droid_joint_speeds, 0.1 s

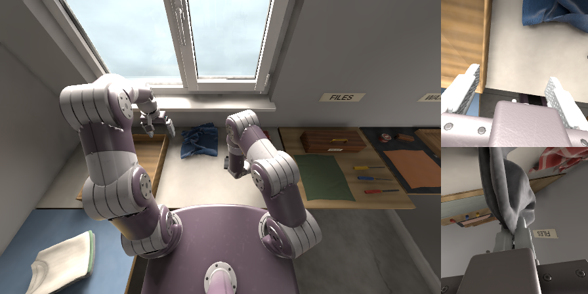R joints -25 53 21 116 78 -63 -159, 416 -239 934, 46 -75 -48, 88 45 15, 7. L joints 12 19 19 87 0 55 -12, 470 280 1110, 0 0 -100, 0 -100 0, 94. Torso joints 784. Base. Head 0 55. Camera 15 1 1649, 57 0 -82, 0 -100 0

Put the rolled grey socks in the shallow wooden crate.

[-0.20, -0.35, 0.03, 0.22, -0.69, -0.53, 0.02, 0.94, 0.00, 0.01, 0.00, -0.01, 0.00, 0.00, 0.00, 0.00, 0.000, 0.000, 0.000, 0.00, 0.00, 0.00]
